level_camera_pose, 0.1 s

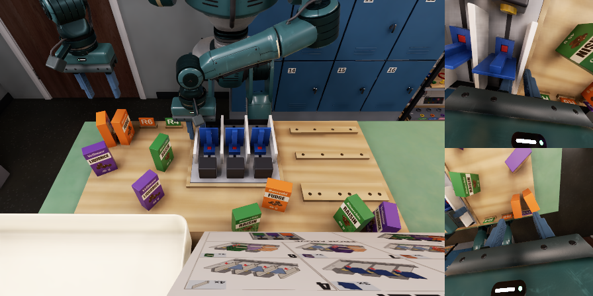R -306 403 530, 0 100 1, -100 0 0, 57. L -79 544 513, 0 100 0, -100 0 1, 21. Base. Camera 1447, -1 76 65, 100 1 0
R423601382500600501400500500057 L480636378500600500400500501021 B500500500

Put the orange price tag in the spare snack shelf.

R424601382 L480634378
